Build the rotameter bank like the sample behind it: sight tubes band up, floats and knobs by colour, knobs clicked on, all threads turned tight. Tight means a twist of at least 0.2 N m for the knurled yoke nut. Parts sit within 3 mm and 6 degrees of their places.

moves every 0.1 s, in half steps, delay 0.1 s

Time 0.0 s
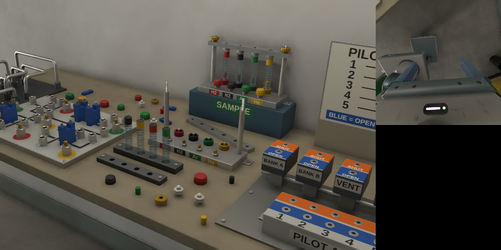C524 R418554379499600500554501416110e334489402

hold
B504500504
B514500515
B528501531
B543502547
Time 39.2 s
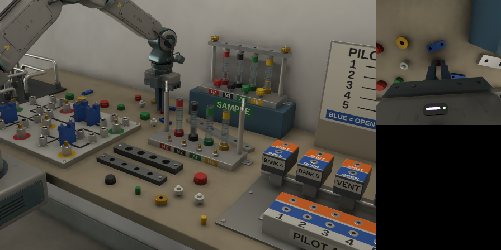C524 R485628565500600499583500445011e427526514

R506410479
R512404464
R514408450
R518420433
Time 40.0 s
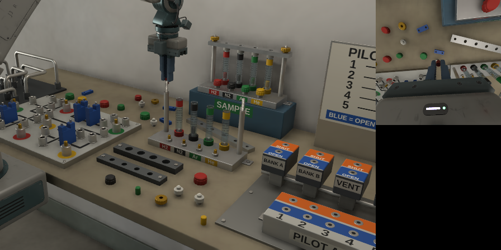C524 R490596546500600499583500445011e422510498

R527452408
R527456406
R527468406
R524504415
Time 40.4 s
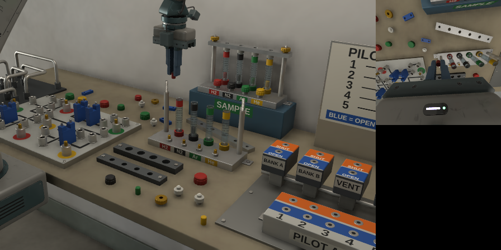C524 R495587528500600500583500445011e421504488

R520538431
R511554460
R504548483
R500528498500498500500
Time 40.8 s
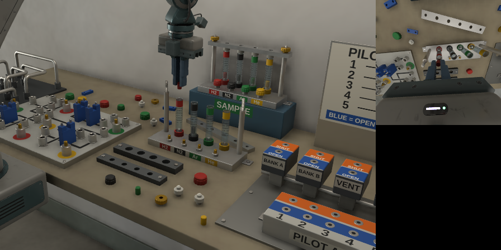C524 R499591514499600500583500444011e423503484

hold
R500500500
hold
hold
R500506500
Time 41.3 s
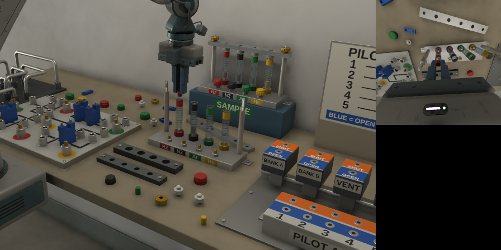C524 R499595514499600500584500445011e424504484

R498512500
R498516500
R500514500
R500510500
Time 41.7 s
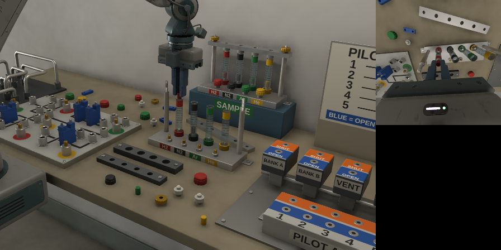C524 R499597514499600500584500445011e424504484

hold
R500500500
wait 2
R500500500498500500509
hold
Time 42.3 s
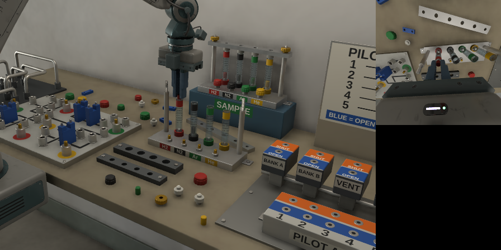C524 R499598514499600500584500445011e424504485

hold
hold
R497494490
R491486477502500500500
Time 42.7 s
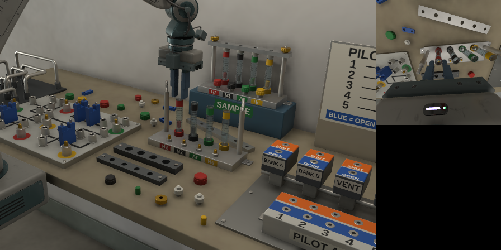C524 R499598514499600499584500445020e424504485

R484486448
R474502417
R467518395500500500504
R465526389
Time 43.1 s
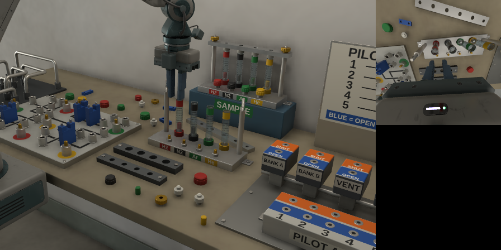C524 R496597504499600500584500445020e421501480

R465528389
R467530391
R465530391
R465530391
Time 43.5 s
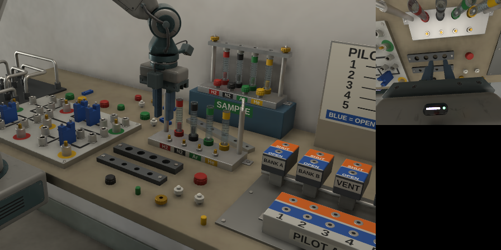C524 R490601485499600500584501445024e416496470

R465532389
R467534391
R470546399
R471560409
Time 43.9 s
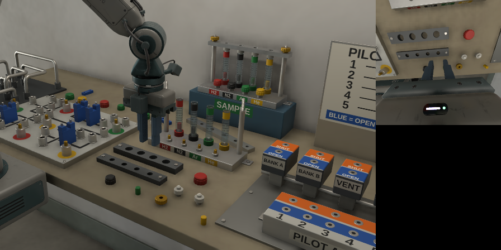C524 R482609460499600500584501445024e415494463

R478568432
R487562461
R496544486
R500520498
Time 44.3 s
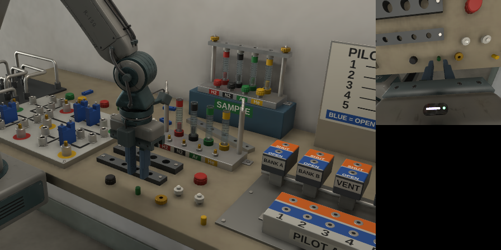C524 R478621446499600501584501445024e421497460

hold
hold
R500500500
R500502500
